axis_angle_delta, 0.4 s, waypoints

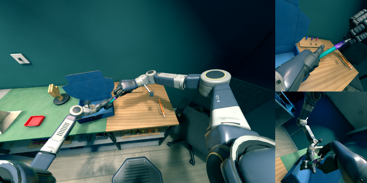R 496 80 1030, 3 68 -73, -41 67 62, 19, tips 15 30 124, 24 64 126, 6 63 126, -10 40 62, -21 39 57. L 482 121 906, -19 -85 -48, -98 18 6, 0, tips 64 -96 80, 23 -46 56, 6 -43 52, -12 -42 47, -29 -41 54. Base. Head -5 48. Camera 113 -6 1481, 66 -6 -74, -9 -100 0

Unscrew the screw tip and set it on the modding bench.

right position: -0.1 -0.1 -0.1; rotation: 0.03 0.68 -0.73 47.6; gripper: 1.9; thumb: 0.0 0.1 0.0; index: 0.0 0.0 0.0; middle: 0.0 0.0 0.0; ring: 0.0 0.0 0.3; little: 0.1 -0.1 0.3
left position: 0.0 0.0 0.0; thumb: 0.0 0.0 0.0; index: 0.0 -0.1 0.0; middle: 0.0 -0.2 0.1; ring: 0.0 -0.1 -0.1; little: 0.0 -0.1 -0.1
base: 0.0 0.0 0.0
head: 0.1 -0.1
